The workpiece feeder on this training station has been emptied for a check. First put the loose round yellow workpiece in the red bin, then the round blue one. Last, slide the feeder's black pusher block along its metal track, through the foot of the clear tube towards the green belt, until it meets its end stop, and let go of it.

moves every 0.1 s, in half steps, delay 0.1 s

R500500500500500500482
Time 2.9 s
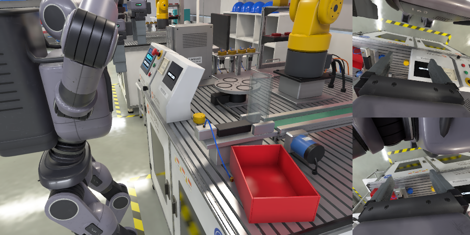C524 R458540433500600500470500595094e463511366 L467528477500600500471500596094e430494535

R513508505501504502500e514508503
R535520511502512506500e533520506
R558534519504520509500e537526506
R572544526506526513500e535526505
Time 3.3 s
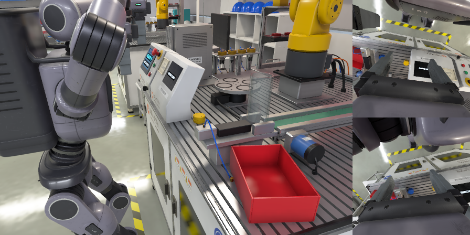C524 R463543435497600501476498597092e466513367 L467528477500600500471500596094e430494535

R573546528506530515500e531524506
R569546529506532515500e529522507
R565544529508534514500e527520508
R560542529508532514500e525518509
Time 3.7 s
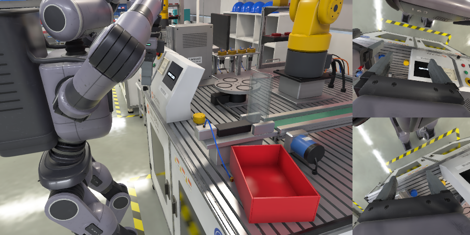C524 R478553441487599507498493600076e474518368 L467528477500600500471500596094e430495535

R556542530508532514500e524516511
R551542533506532515500e523516514
R548540536506532515500e522514517
R544540538506532515500e523514518
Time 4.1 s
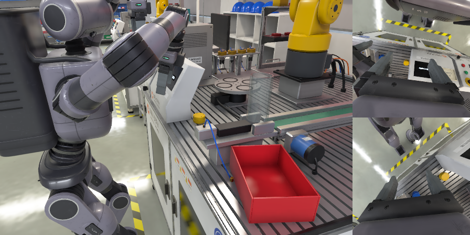C524 R490562448478596516524489597076e479522371 L467528477500600500471500596094e430494535

R541540541508532514500e523512518
R540540544508534514500
R539540546506534515500
R540540548506532515500
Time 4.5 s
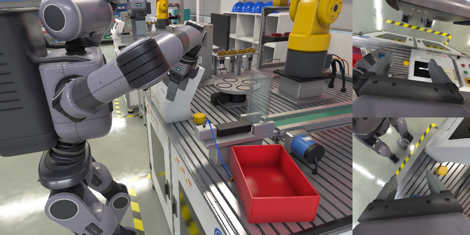C524 R499570457472592527548489587076e484525375 L467528477500600500471500596094e430494535

R539540551508532514500
R539540551508532514500
R540542553509532516500
R543544555507532517500e525518537
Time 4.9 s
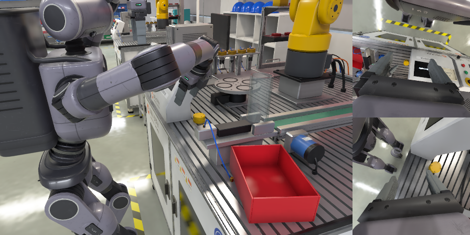C524 R507579468470587539568491573076e490529382 L467528477500600500471500596094e430494535

R545546559506532515500
R547550565508534514500
R544554562507530512500
R537552556507524510500
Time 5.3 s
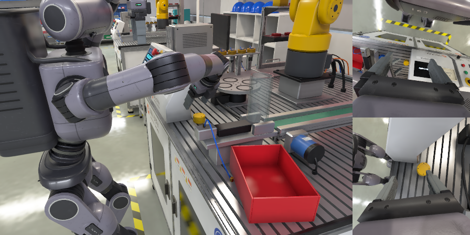C524 R517589481470581550584497554076e496534391 L467528477500600500471500596094e430495535

R525544544503516507500
R514534529
R506520515
R502508506
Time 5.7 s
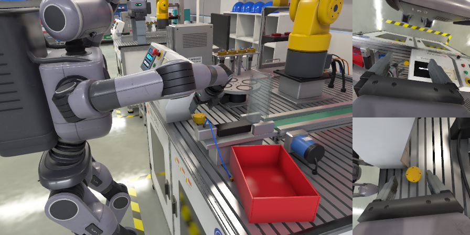C524 R522598490471579554589501546076e500540399 L467528477500600500471500596094e430495535

hold
hold
R498502501
R497516508
R496532517
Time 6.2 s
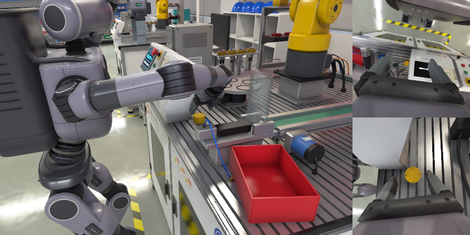C524 R522599490472579555589500546076e500541400 L467528477500600500471500596094e430495535

R496542521
R494540518e505514517
R494534511502500499500e506512513
R497524508e503508507
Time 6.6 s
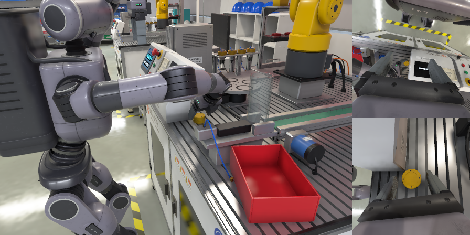C524 R521608494472579555589500546076e502545404 L467528477500600500471500596094e430494535

R498514505
hold
hold
R500498500500500500460
R500498500500500500460
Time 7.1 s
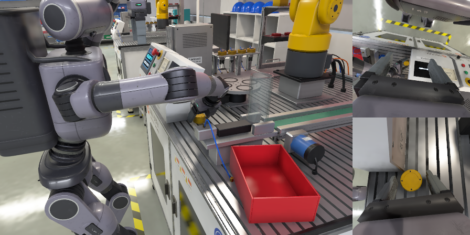C524 R520610495472579555589500546076e502546404 L467528477500600500471500596094e430494535

R500500500500500500460
hold
hold
R502500499500500500460
R502500499500500500490
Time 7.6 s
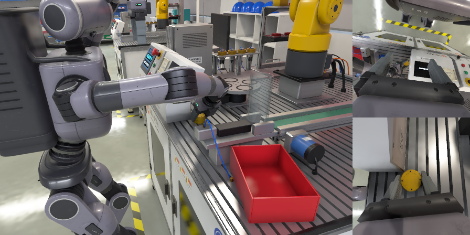C524 R520610495472579555589500546051e502546404 L467528477500600500471500596094e430494535

R500500500500500500490
R500500500500500500490
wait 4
R502476488
R504452474
R504432453500502500500
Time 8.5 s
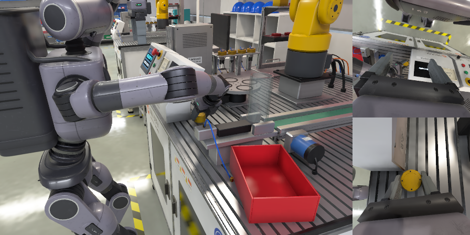C524 R521607493472579555589500546051e502545403 L467528477500600500471500596094e430494535

R503426436500504500500
R504428422500506500500
R501434417500506500500
R501440410500506500500e462476427
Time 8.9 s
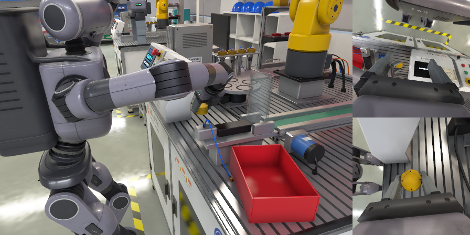C524 R522592479474579556591499542051e497538391 L467528477500600500471500596094e430494535

R505446409499506503500e460482432
R508450407499508503500e460492437
R514452405498508501500e460496441
R521456406500508500500
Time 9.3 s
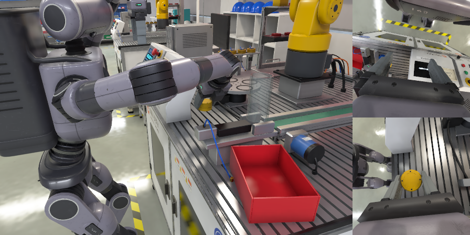C524 R523580459477579557593500537051e489534375 L467528477500600500471500596094e430494535

R526458404500510500500
R533468405498510501500
R540474405498508501500
R547486406501508502500
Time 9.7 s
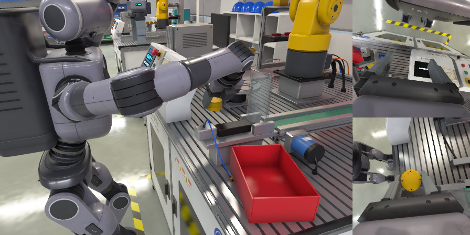C524 R529572439481579559595500531051e482536365 L467528477500600500471500596094e430494535

R551498406500510500500e494504492
R555512409498510501500
R558520412498508501500
R559534418500506500500
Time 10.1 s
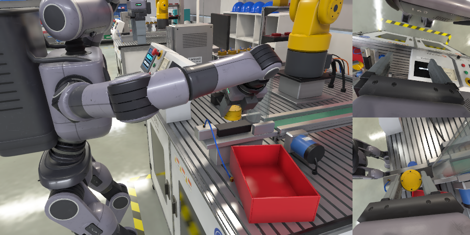C524 R540572419485579560597500524051e480538363 L467528477500600500471500596094e430494535

R556544422499506498500
R548550434497506499500
R538548451
R526542469500502500500
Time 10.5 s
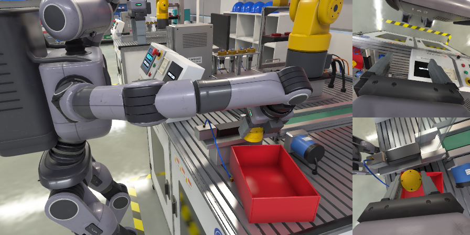C524 R551581403487579560598500520051e486542367 L467528477500600500471500596094e430494535

R515532485
R506516493
hold
R500500500
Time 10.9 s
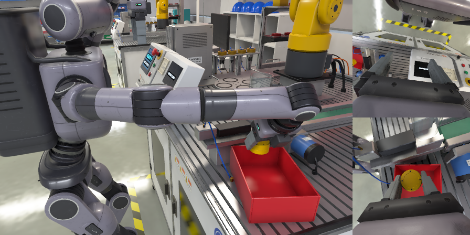C524 R554586400488578561598500520051e489545370 L467528477500600500471500596094e430494535

hold
R500504500
R501526502
R501552502
R501572502
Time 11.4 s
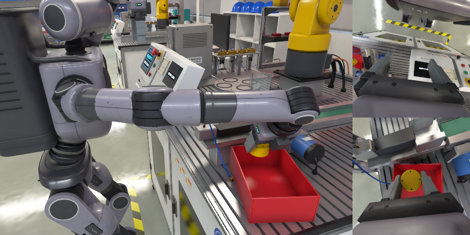C524 R554590401488579561598500520051e489546370 L467528477500600500471500596094e430494535

R500576500499502498500e502520495
R500564500
R500546500
R500534500
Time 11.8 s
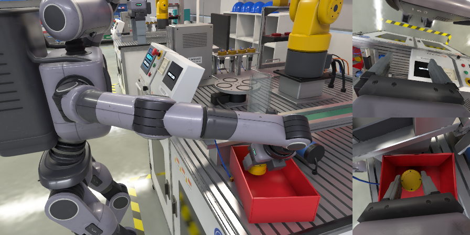C524 R554605401489579561598500519051e489551369 L467528477500600500471500596094e430494535

R500526500
hold
R499504498
hold
hold
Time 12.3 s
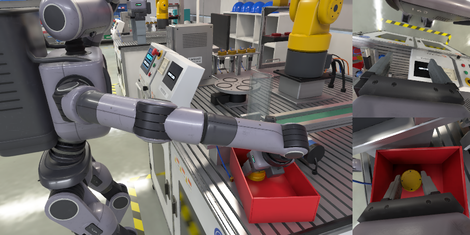C524 R554609401489579561598499519051e489553369 L467528477500600500471500596094e430494535

R499504498498500501513
hold
hold
hold
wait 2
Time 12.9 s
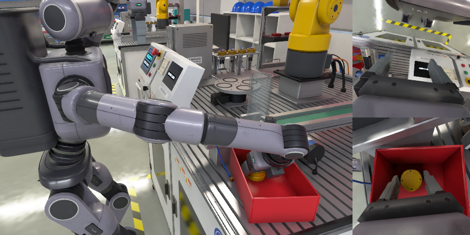C524 R554609401489579560598500519064e489553369 L467528477500600500471500596094e430494535

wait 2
R501472502
R497442503
R492416506497498499500
R487402510493498499512
